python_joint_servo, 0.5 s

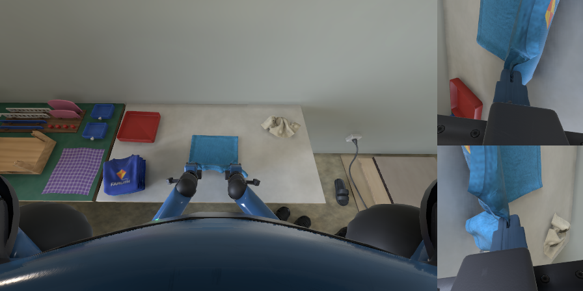R joints -39 -19 104 -32 -55 -39, 411 -73 139, 67 -2 -74, 74 0 67, 2. L joints -27 -23 107 -24 -48 -53, 414 120 138, 67 -1 -74, -74 0 -67, 2. Torso joints 838. Base. Camera 95 0 964, 47 0 -88, 1 -100 0
right.servo_j([-0.678, -0.326, 1.818, -0.557, -0.963, -0.683])
right.gripper.move(0.002)
left.servo_j([-0.469, -0.396, 1.867, -0.411, -0.834, -0.928])
left.gripper.move(0.002)
torso.move(0.838)
base.move(0.000, 0.000, 0.000)

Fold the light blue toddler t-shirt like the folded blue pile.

right.servo_j([-0.698, -0.338, 1.796, -0.558, -0.954, -0.650])
right.gripper.move(0.000)
left.servo_j([-0.492, -0.413, 1.842, -0.432, -0.815, -0.884])
left.gripper.move(0.000)
